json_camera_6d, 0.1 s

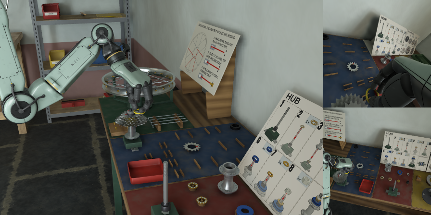R -76 -4 1098, 2 91 41, 81 22 -54, 15, tips 18 39 149, 31 72 151, 8 74 148, -13 52 67. Base. Camera 586, -1 -92 -38
{"arm": {"position": [-0.076, -0.004, 1.098], "rotation": [0.581, -0.342, 0.738, 0.813, 0.222, -0.538], "gripper": 0.015, "thumb": [0.018, 0.039, 0.149], "index": [0.031, 0.072, 0.151], "middle": [0.008, 0.074, 0.148], "ring": [-0.013, 0.052, 0.067]}, "base": [0.000, 0.000, 0.000]}

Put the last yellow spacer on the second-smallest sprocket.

{"arm": {"position": [-0.099, -0.025, 1.122], "rotation": [0.493, -0.358, 0.793, 0.870, 0.165, -0.465], "gripper": 0.000, "thumb": [0.020, 0.047, 0.146], "index": [0.029, 0.064, 0.149], "middle": [0.008, 0.073, 0.149], "ring": [-0.013, 0.052, 0.067]}, "base": [0.000, 0.000, 0.000]}
